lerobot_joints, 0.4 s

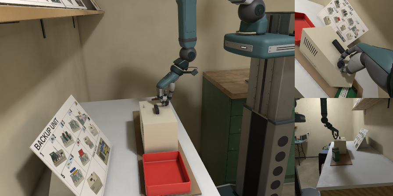R joints -2 51 131 -39 -2, 483 31 189, 0 -3 -100, 100 7 0, 3, tips 4 35 124, 26 61 126, 7 44 70. Torso joints 953. Camera 785 1007 587, -20 -92 -35, -97 23 -5
{"j1.pos": -2.4, "j2.pos": 50.5, "j3.pos": 131.5, "j4.pos": -39.2, "j5.pos": -2.4, "grip.pos": 3, "thumb_x.pos": 4.4, "thumb_y.pos": 34.6, "thumb_z.pos": 124.3, "index_x.pos": 26.1, "index_y.pos": 60.6, "index_z.pos": 125.6, "middle_x.pos": 6.7, "middle_y.pos": 44.2, "middle_z.pos": 69.7, "t1.pos": 952.5}

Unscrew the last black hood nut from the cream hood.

{"j1.pos": -2.4, "j2.pos": 50.6, "j3.pos": 131.4, "j4.pos": -39.2, "j5.pos": -2.4, "grip.pos": 5, "thumb_x.pos": -0.3, "thumb_y.pos": 31.8, "thumb_z.pos": 124.4, "index_x.pos": 30.4, "index_y.pos": 62.3, "index_z.pos": 125.9, "middle_x.pos": 6.7, "middle_y.pos": 44.3, "middle_z.pos": 69.1, "t1.pos": 952.4}
